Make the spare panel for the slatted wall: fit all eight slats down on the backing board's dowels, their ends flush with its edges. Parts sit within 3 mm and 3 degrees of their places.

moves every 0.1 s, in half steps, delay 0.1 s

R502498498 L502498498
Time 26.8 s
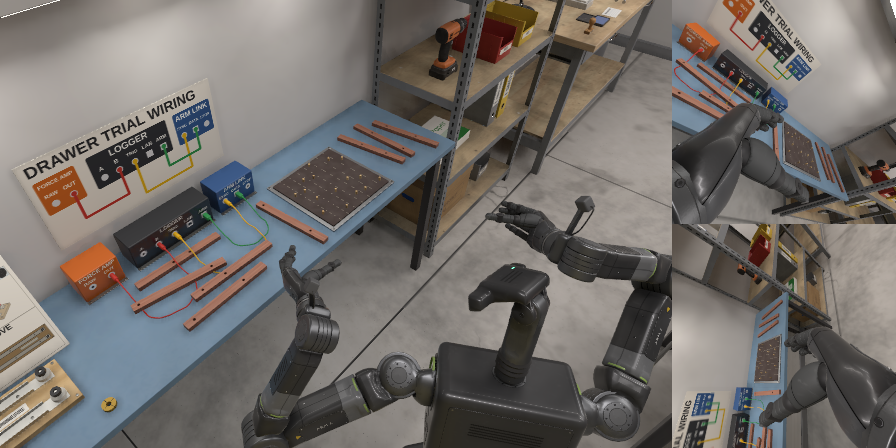C545 R590689450417513554555542573096t515488623i521606624m504606625r487607622l472604602e680710422 L485714437541514590591491460096t515512623i521394624m504394625r487393622l472396602e459772356

R502494498 L502494498e502496490
R501482494e499484492 L501482496e506480473
R501468492502500500500e501470484 L501468494502500500500e509464459
R501456492e501460482 L501458492e505450458
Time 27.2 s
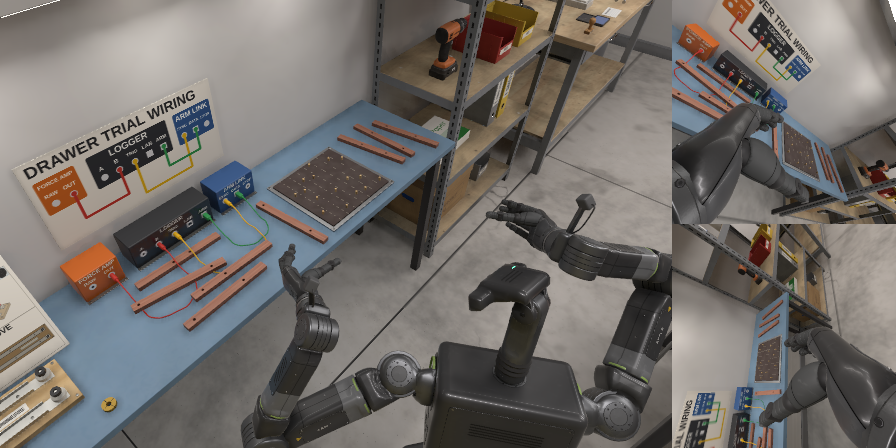C545 R589686449417513554554542573096t515488623i521606624m504606625r487607622l472604602e680709421 L485711436541514590591491460096t515512623i521394624m504394625r487393622l472396602e460770353

R501448492e501452480 L503448492e502438462
R503448496e502452478 L503448496e500434465
R504460501500500500500e503462482 L502458500e501444472
R504466503e502466486 L502462502e500454478
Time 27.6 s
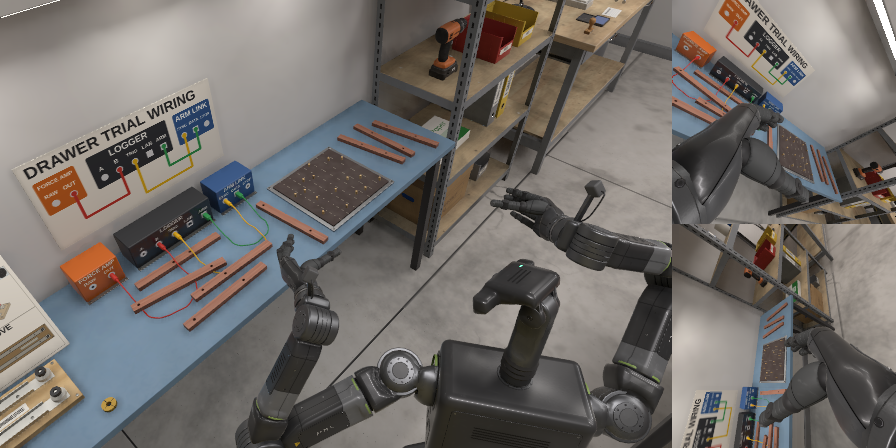C545 R589676448417513555555541573096t515488623i521606624m504606625r487607622l472604602e680699417 L485701435541514590591491460096t515512623i521394624m504394625r487393622l472396602e460758346

R502466502e502466488 L502464502e497456479
R502460500e502462486 L502460500e497450479
R504462501e502462486 L502460500e497448479
R504456503e500458486 L504454501e497440479
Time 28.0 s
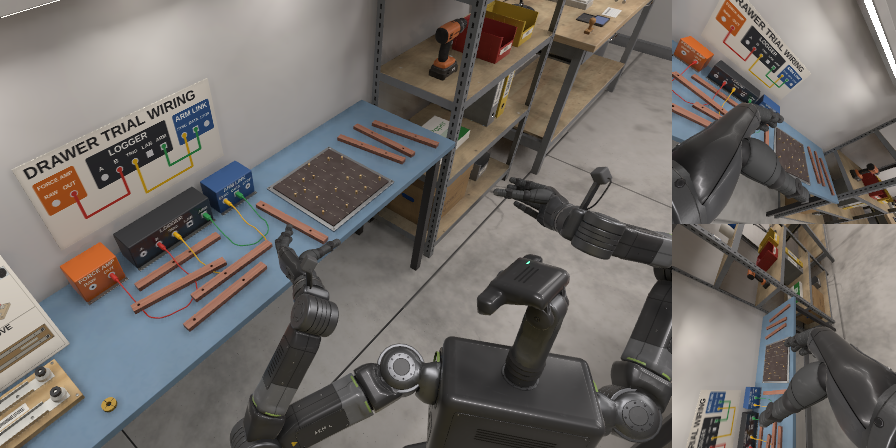C545 R589669448417513554554541573096t515488623i521606624m504606625r487607622l472604602e680692414 L484694435541514590591491460096t515512623i521394624m504394625r487393622l472396602e459747341

R504456503e500458486 L506454503e497440479
R503460505e500460488 L504458503e497444481
R505460505e500460488 L503458505e497444483
R503456505e500458488 L503456505e497440483
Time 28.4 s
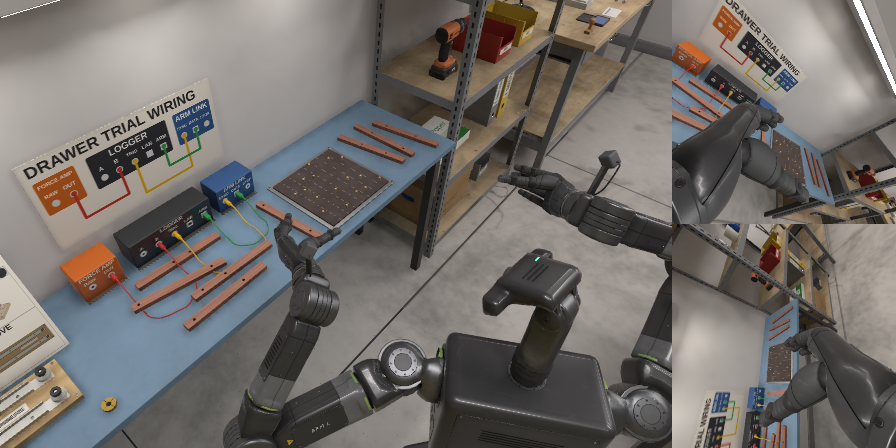C545 R589659448417513555555541573096t515488623i521606624m504606625r487607622l472604602e681684411 L484684435541514590591491460096t515512623i521394624m504394625r487393622l472396602e459734337

R503456505e500458488 L503456505e499438482
R505460505e500460490 L503456505e499440482
R505460507498500500500e499462492 L503458505e499438482
R505462507e499462492 L503462505e502438478
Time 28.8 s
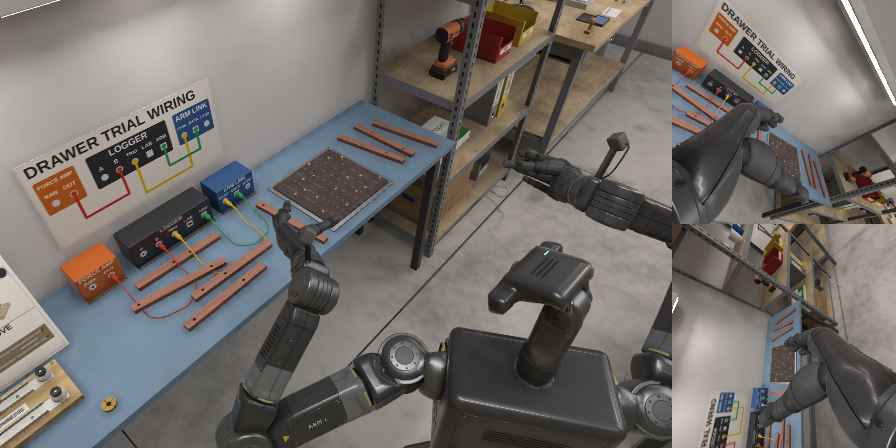C545 R590650449417513555555541573096t515488623i521606624m504606625r487607622l472604602e681675408 L485675436541514590591491460096t515512623i521394624m504394625r487393622l472396602e458722334

R503474507e503468494 L503472505498500500500e506446475
R503486505e502480498 L503482505e508462477
R503496505 Le505482485
hold
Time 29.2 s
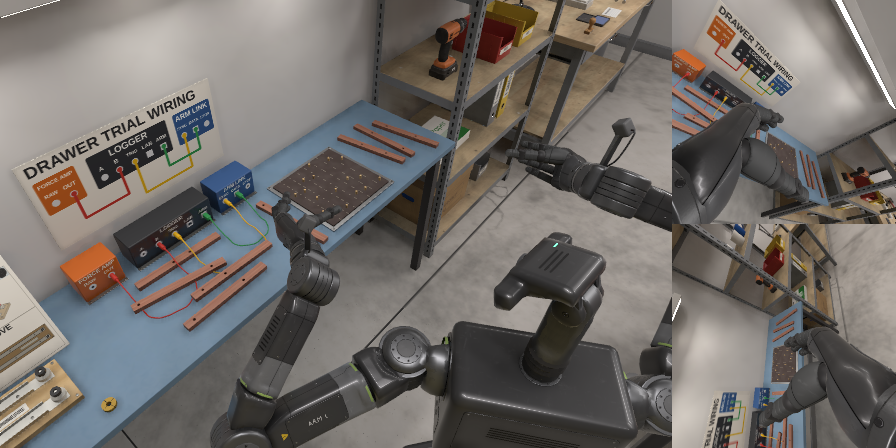C545 R590645449417514554555541573096t515488623i521606624m504606625r487607622l472604602e682669407 L485671436541514590591491460096t515512623i521394624m504394625r487393622l472396602e459710329

L504498503
hold
hold
B501500501
B504500506
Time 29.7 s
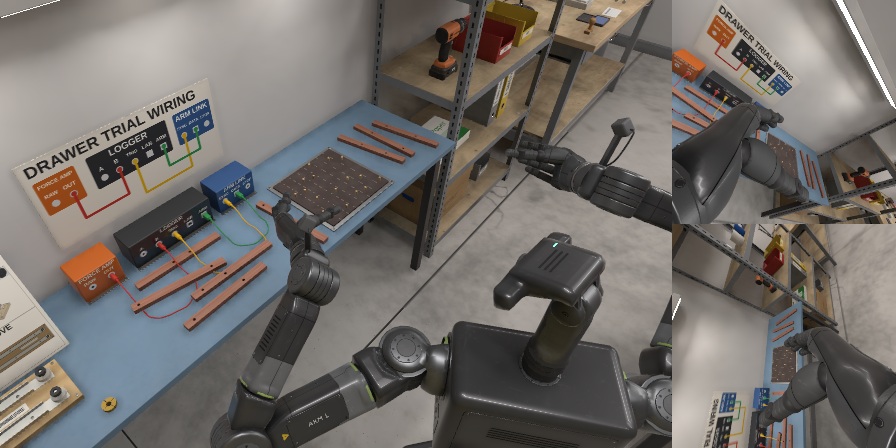C545 R590646450417514554555541573096t515488623i521606624m504606625r487607622l472604602e681669407 L485671436541514590591491460096t515512623i521394624m504394625r487393622l472396602e459710329

B508501513
B513502521
B517503529
B522503536
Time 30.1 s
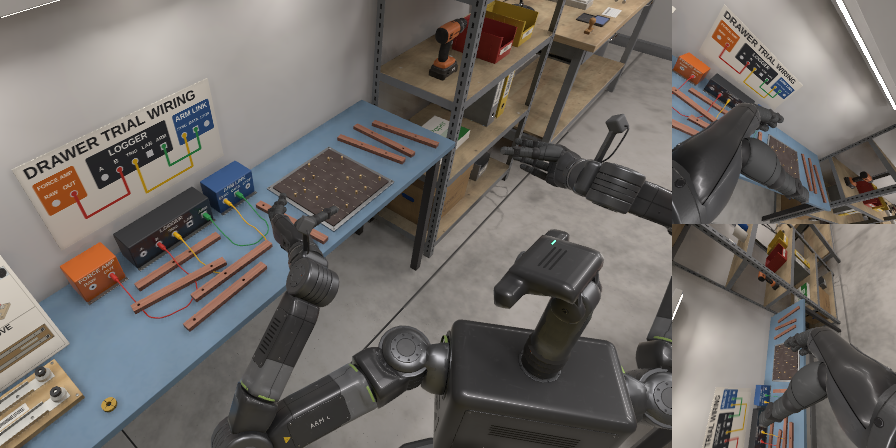C545 R587645452416513552553541574096t515488623i521606624m504606625r487607622l472604602e680669414 L483671435539514591592491462096t515512623i521394624m504394625r487393622l472396602e460710328

B526504542
B530504549
B533505555
B536506560
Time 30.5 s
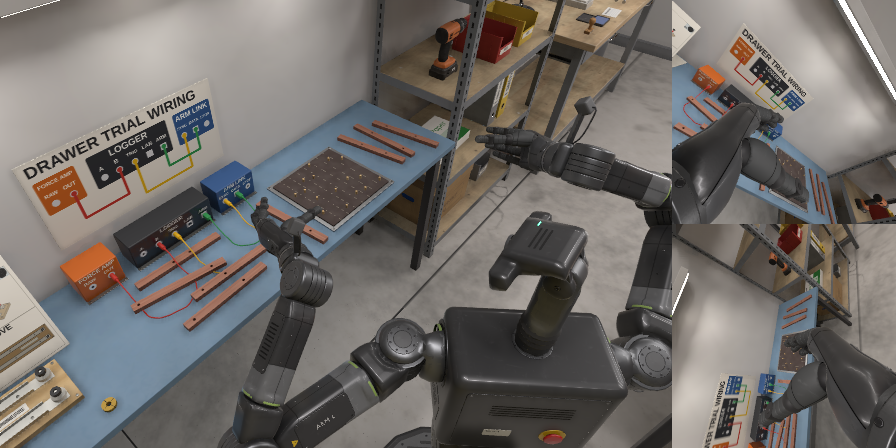C545 R574646464409514540542541581096t515488623i521606624m504606625r487607622l472604602e671669437 L472671433526514596596491475096t515512623i521394624m504394625r487393622l472396602e464710323

B539507565
B542507570
B545508574
B547509578
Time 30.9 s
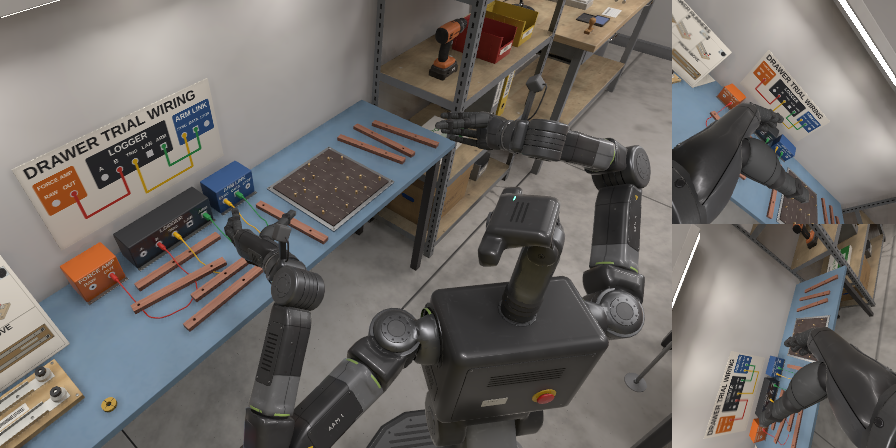C545 R552646476403514522526541587096t515488623i521606624m504606625r487607622l472604602e653669469 L459671427507514599599491494096t515512623i521394624m504394625r487393622l472396602e472710317

B549509581
B549509582
B550509582
B551510584
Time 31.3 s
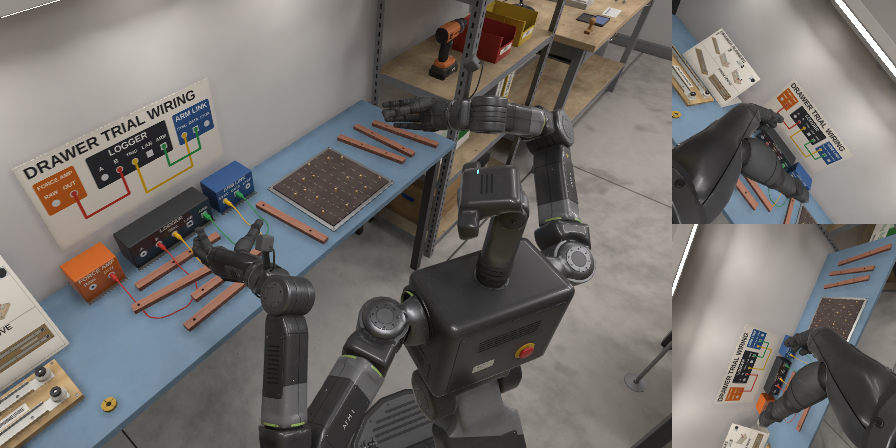C545 R522646487401514498504542591096t515488623i521606624m504606625r487607622l472604602e622669503 L443671416483514597598491518096t515512623i521394624m504394625r487393622l472396602e483710312

B550510584
R497500504498500500500 B549509582
B549509581
B548509579
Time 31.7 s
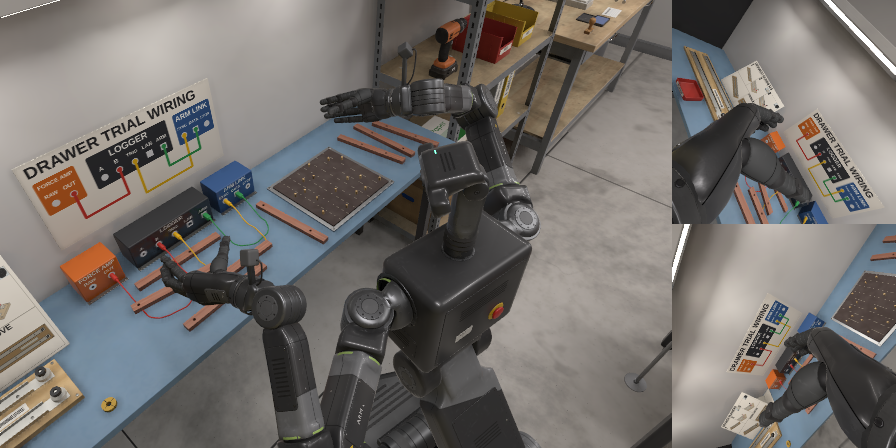C545 R489646488405513473481542589096t515488623i521606624m504606625r487607622l472604602e581669530 L431671400459514590590491543096t515512623i521394624m504394625r487393622l472396602e495710310

B546508576
B543508572
B541507567
B539507564
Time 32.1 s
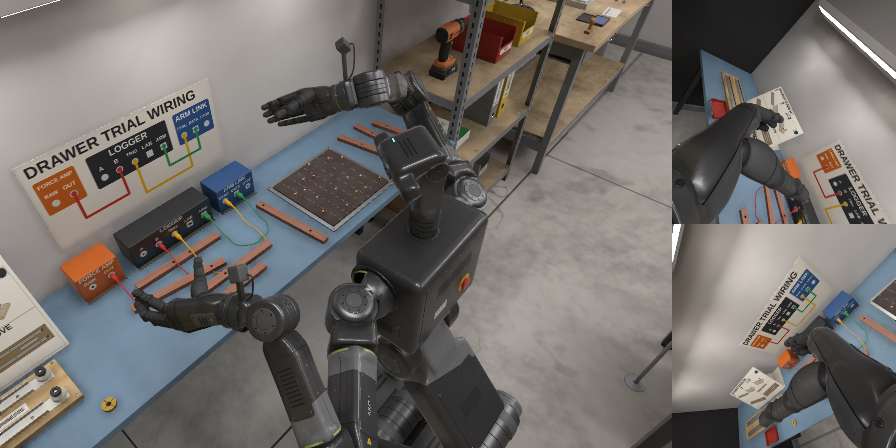C545 R459646483413513452461542582096t515488623i521606624m504606625r487607622l472604602e540669544 L423671384439514578578491562096t515512623i521394624m504394625r487393622l472396602e506710311

B535506559
B532505553
B529504548
B524504541
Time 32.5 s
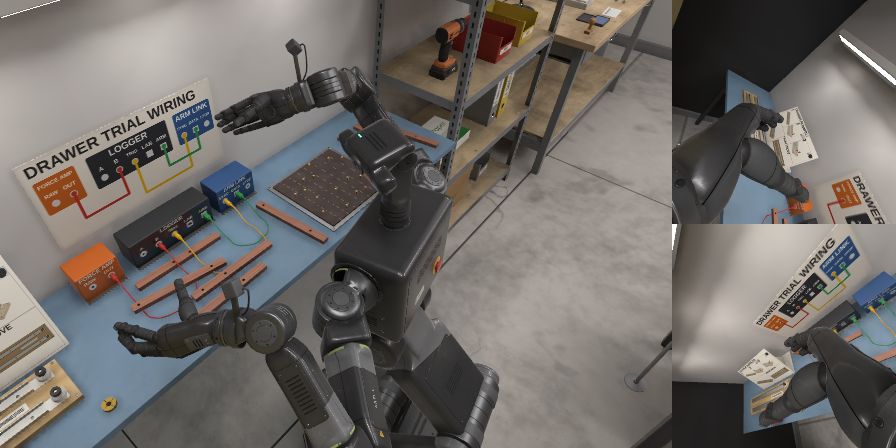C545 R437646474424514437447542573096t515488623i521606624m504606625r487607622l472604602e505669549 L419671370426514566565491575096t515512623i521394624m504394625r487393622l472396602e515710314

B520503533
B516502526
B512501519
B507501512
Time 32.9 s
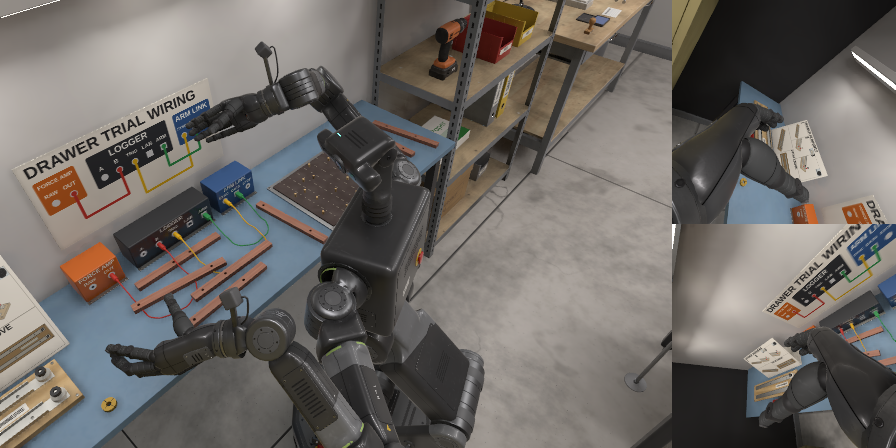C545 R425646467431514429439542567096t515488623i521606624m504606625r487607622l472604602e485669549 L418671362420514558557491582096t515512623i521394624m504394625r487393622l472396602e519710316

hold
hold
hold
R500500502
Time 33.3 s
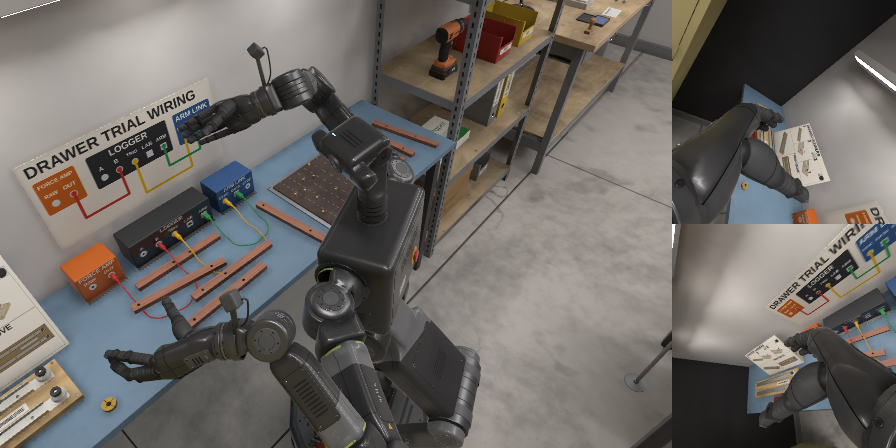C545 R424646466432513428438542566096t515488623i521606624m504606625r487607622l472604602e481669549 L419671360418514556555491583096t515512623i521394624m504394625r487393622l472396602e520710316

R496504499496498497500
R493510491493494495500
R493514483489490494500e496506499
R494518473485488492500e498502500
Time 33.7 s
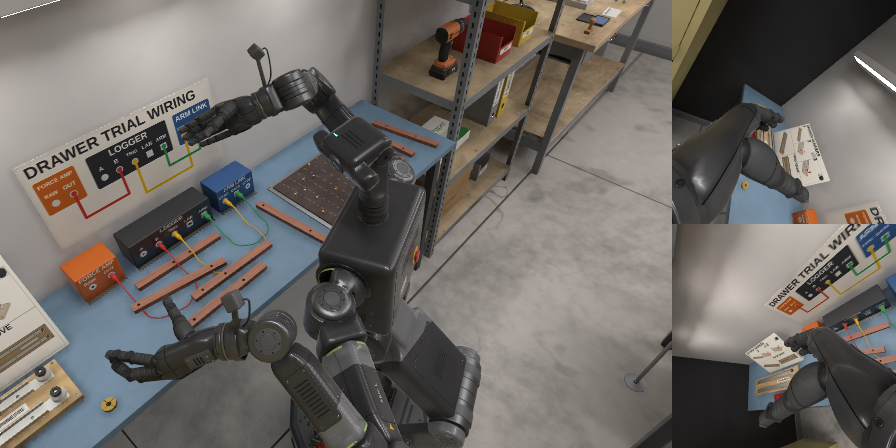C545 R424646464434513426437545564096t515488623i521606624m504606625r487607622l472604602e481670549 L419671360418514556555491583096t515512623i521394624m504394625r487393622l472396602e520710316

R495524467480486489500e494508499
R497530459474482484500e488516498
R497534453469478479500e488520500
R498536447464476474500e488520500
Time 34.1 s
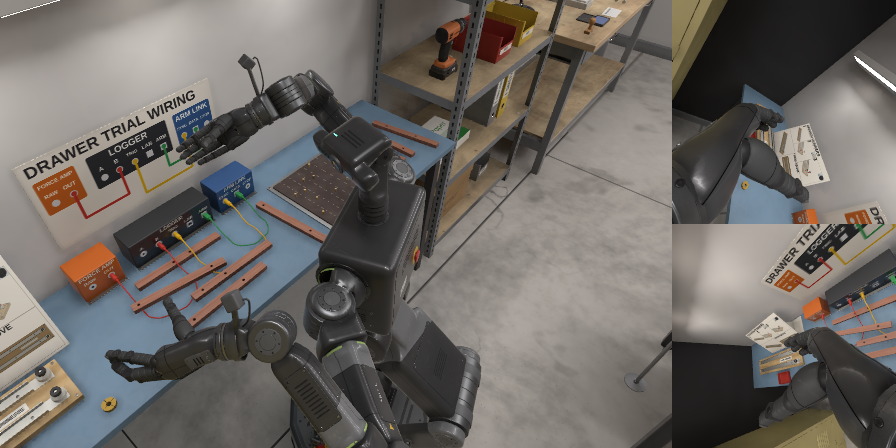C545 R423651456443507418436558550096t515488623i521606624m504606625r487607622l472604602e479672548 L419671360418514556555491583096t515512623i521394624m504394625r487393622l472396602e520710316

R503536446458476471500e486522498
R507536442453476466500e484526497
R512534441450476459500e482530497
R512532441445476453500e482532497
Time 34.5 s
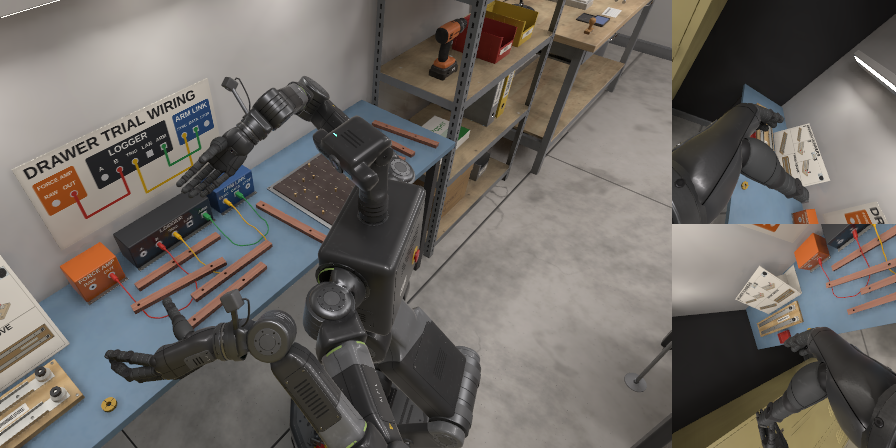C545 R424657445455494411442578523096t515488623i521606624m504606625r487607622l472604602e476676548 L419671360418514556555491583096t515512623i521394624m504394625r487393622l472396602e520710316

R513526445440476448500e484532497
R512520453436478443500e484538499
R508514461433482439500e484538497
R501510470430484434500e485538495
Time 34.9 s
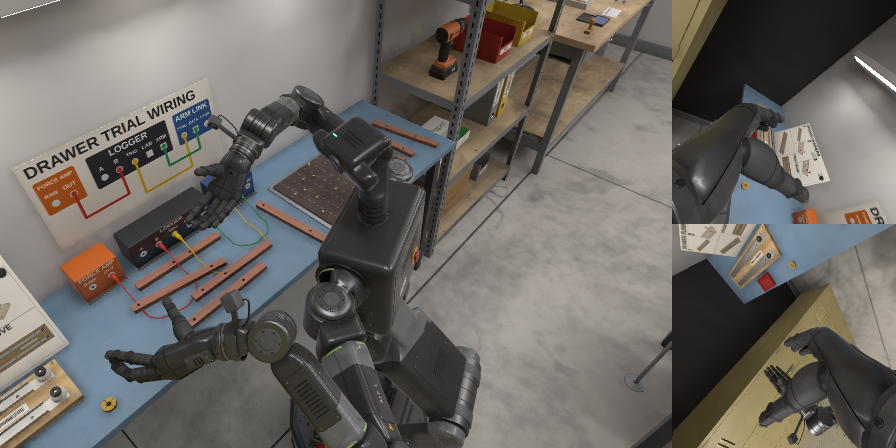C545 R427663431464466413479594473096t515488623i521606624m504606625r487607622l472604602e473683548 L419671360418514556555491583096t515512623i521394624m504394625r487393622l472396602e520710316

R493508479429484428500e484544497
R484504489427486425500e483548493
R472508499426490421500
R460512510426494421500
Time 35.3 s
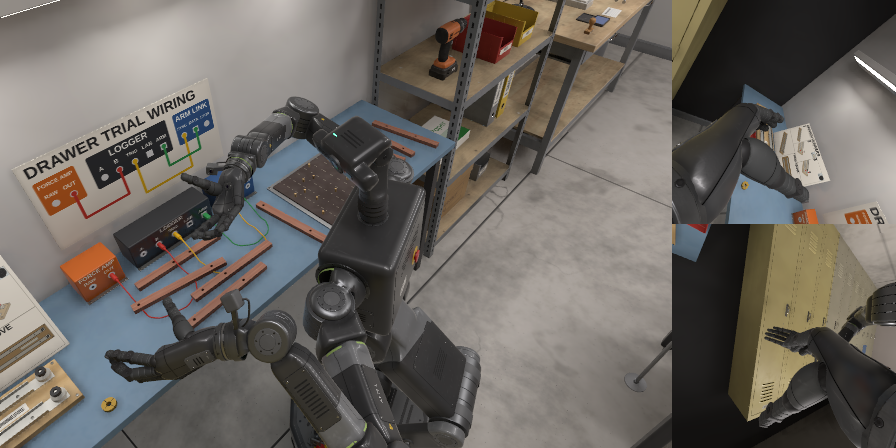C545 R426664426449447432526566430096t515488623i521606624m504606625r487607622l472604602e470691547 L419671360418514556555491583096t515512623i521394624m504394625r487393622l472396602e520710316

R450518520426498421500
R441528529426500421500e489540490
R435542538427504423500e491542491
R432554546429508428500e493546493
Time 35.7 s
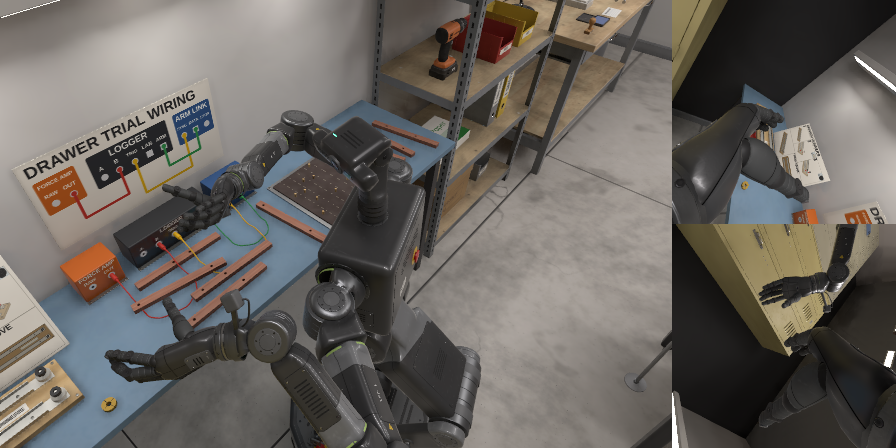C545 R415668431421455459548497412096t515488623i521606624m504606625r487607622l472604602e467701545 L419671360418514556555491583096t515512623i521394624m504394625r487393622l472396602e520710316

R431568552430512430500e493544491
R434580556434516433500e495542491
R440590557437520439500e496538489
R450598559440522444500e496536487
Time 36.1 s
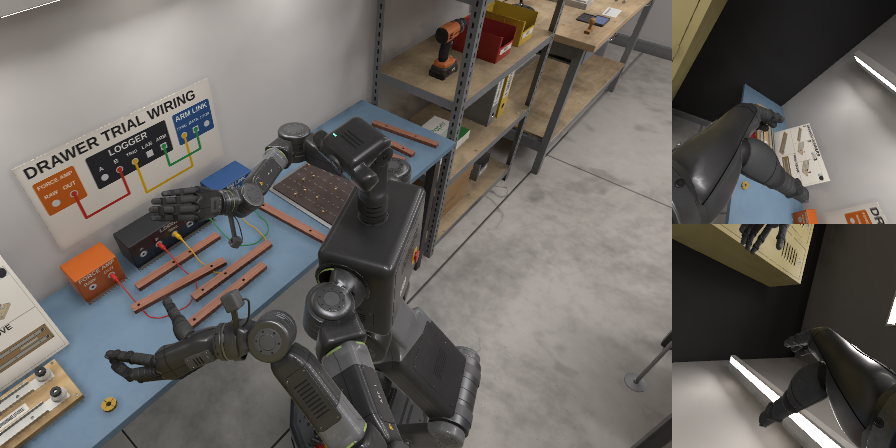C545 R400683441403487481523435428096t515488623i521606624m504606625r487607622l472604602e466711544 L419671360418514556555491583096t515512623i521394624m504394625r487393622l472396602e520710316

R458604560444526446500e498536489
R468604558451528452500e498534489
R479602555456528456500e498530488
R487598555461528463500e500528490
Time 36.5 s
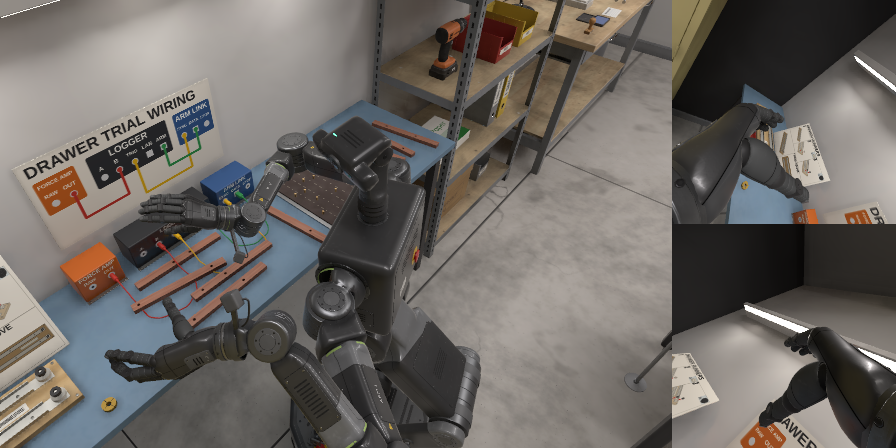C545 R391706454402521496482410460096t515488623i521606624m504606625r487607622l472604602e466718542 L419671360418514556555491583096t515512623i521394624m504394625r487393622l472396602e520710316

R496592550467528468500e500526490
R503584545472528471500e500522490
R506572539478526476500e500520490
R509560534483522481500e499516492
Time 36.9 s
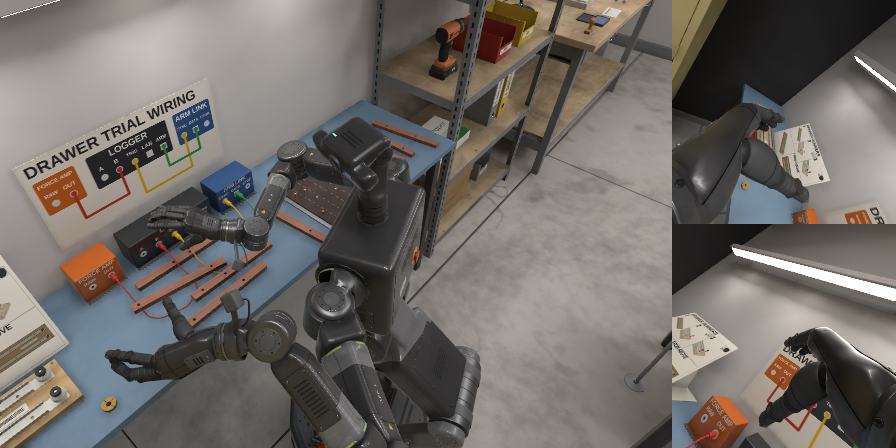C545 R390727464411544507455411490096t515488623i521606624m504606625r487607622l472604602e467724541 L419671360418514556555491583096t515512623i521394624m504394625r487393622l472396602e520710316

R508550528486518484500e499514494
R507536519490514488500e499510494
R506526515493510493500e499506496
R505514509497506495500
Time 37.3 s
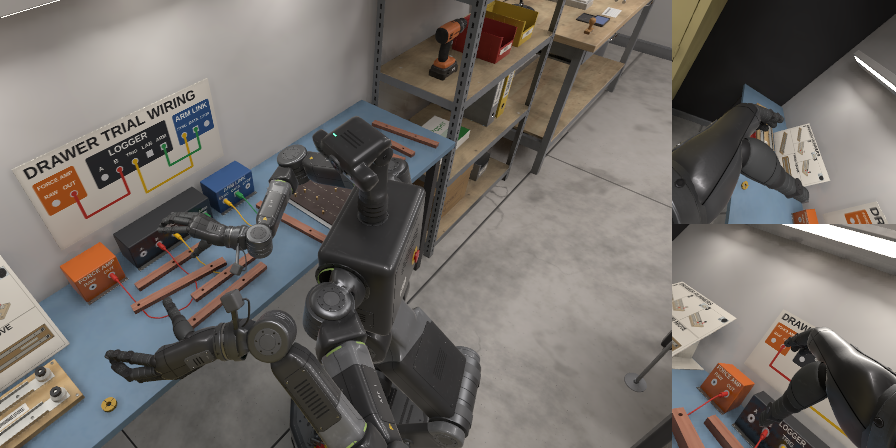C545 R392738470418556513445417507096t515488623i521606624m504606625r487607622l472604602e467727539 L419671360418514556555491583096t515512623i521394624m504394625r487393622l472396602e520710316

R501506506498502498500
hold
hold
hold
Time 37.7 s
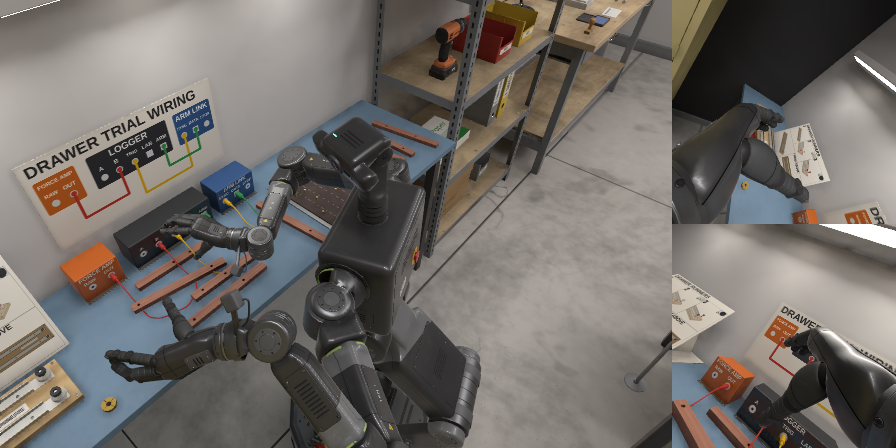C545 R393740471419557514444418509096t515488623i521606624m504606625r487607622l472604602e467728539 L419671360418514556555491583096t515512623i521394624m504394625r487393622l472396602e520710316

hold
hold
R497498504
hold
R497498504
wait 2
R493510503498506489500t500503501i500497501m500497500r500497500l500498501
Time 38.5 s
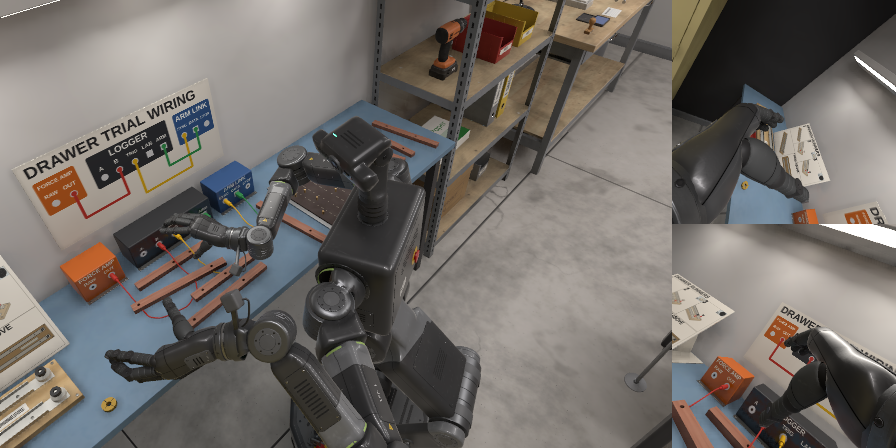C545 R393740471419557514444418509096t515488623i521606624m504606625r487607622l472604602e467728539 L419671360418514556555491583096t515512623i521394624m504394625r487393622l472396602e520710316

R488522502495514481500t500508501i500492501m500491500r500491500l500494503
R484528501492518476500t500512501i500489501m500488500r500488500l500492504
R481528503492520476500t500512500i500488500m500488500r500488500
R481530505492520474500t500511500i500489500m500488500r500488500l500496502e485506465
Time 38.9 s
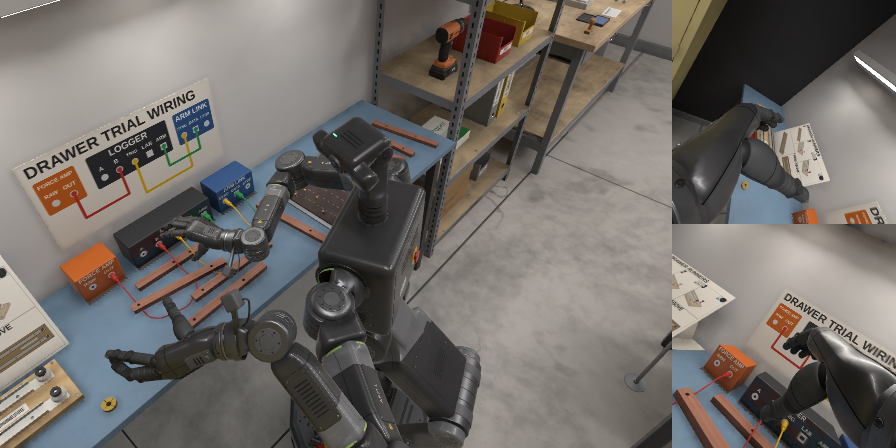C545 R391744471427566518436425517087t515496624i521597626m504598625r488598622l472599605e465729535 L419671360418514556555491583096t515512623i521394624m504394625r487393622l472396602e520710316

R481532505490520474500t500512500i500489500m500488500r500488500l501493503e486504463
R481530505488520476500t500514500i500488500m500488500r500488500l501488503
R483530503488520476500t500513500i500489500m500488500r500488500l500484502
R483530503488520476500t500503500i500499500m500499500r500495500l500490500
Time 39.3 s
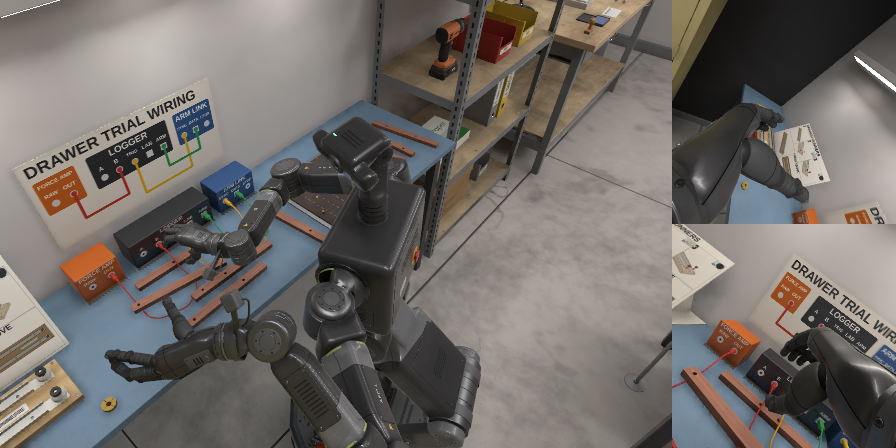C545 R388751472444580522427440532058t515511624i521583626m504583625r488583622l473590609e462731528 L419671360418514556555491583096t515512623i521394624m504394625r487393622l472396602e520710316

R481532505485520477500t501513498i500493499m500496499r500495500l500493500
R481532505485518477500t500501500i500496500m500496500l500499500
R481532505483518479500t500502500m500495500l500497500e487492469
R483532507483520479500t500504500i500497500m500499500e484480473
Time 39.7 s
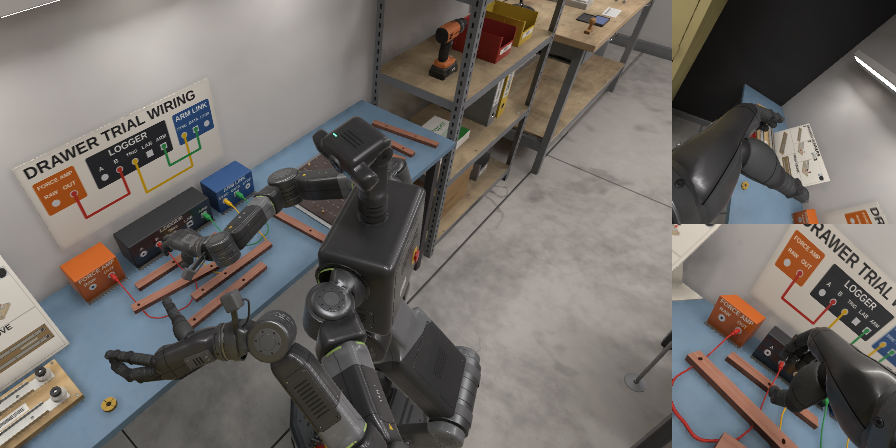C545 R384759473461590520424457548039t516522624i521575625m504577625r488576622l473578609e461734521 L419671360418514556555491583096t515512623i521394624m504394625r487393622l472396602e520710316

R483530507483520479500t501518496i500491498m500497499e486478475
R483530507481520481500t500499500i500501500m500499500e486480473
R481530507481520481500i500503500e488480474
R481530507481518483500t499489502i500505501e488480474
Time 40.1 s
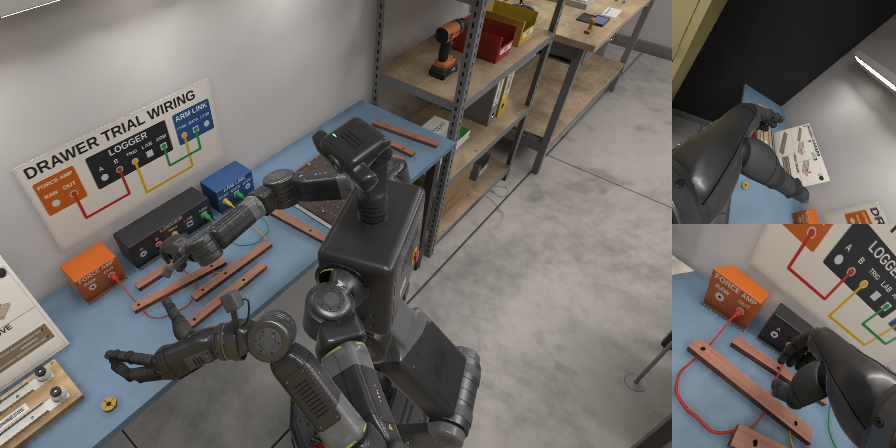C545 R381766473478597512427475564025t516531622i521569624m504573625r488575622l473576609e458730516 L419671360418514556555491583096t515512623i521394624m504394625r487393622l472396602e520710316

R483532507481520483500e490480474
R485530506480518485500e492484476
R487526506482516487500e493486481
R493516505489510492500e496490487
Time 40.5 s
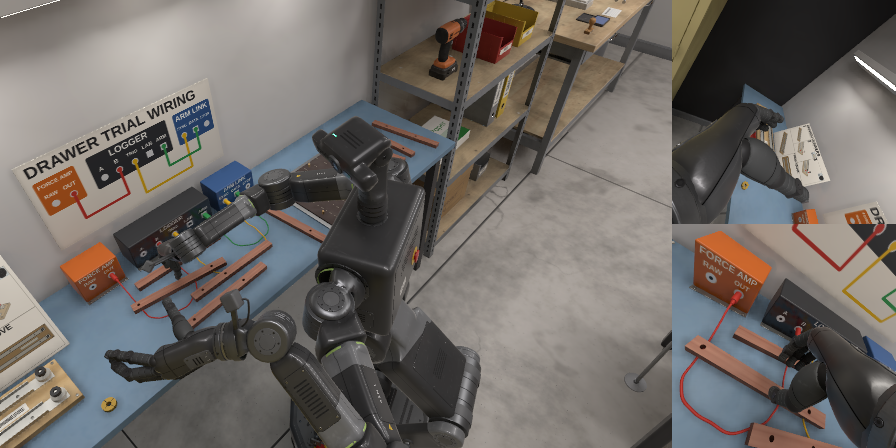C545 R379772474490599502434492574039t515520624i521574625m504574625r488575622l473576609e456726511 L419671360418514556555491583096t515512623i521394624m504394625r487393622l472396602e520710316

hold
hold
hold
R502518502
